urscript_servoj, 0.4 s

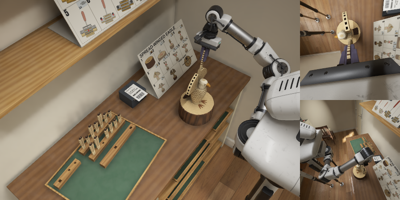R joints 84 111 -67 84 -58 113 101, 628 -266 1229, -2 20 -98, 100 6 -1, 6. Torso joints 670. Base. Camera 176 717 2209, 39 -49 -78, -79 -61 -1
servoj([1.4655, 1.9305, -1.1616, 1.4677, -1.0061, 1.9709, 1.7546])
rq_move(241)
set_torso([0.670])
set_base([0.000, 0.000, 0.0000])

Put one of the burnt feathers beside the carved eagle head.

rq_move(190)
set_base([0.000, 0.000, 0.0001])
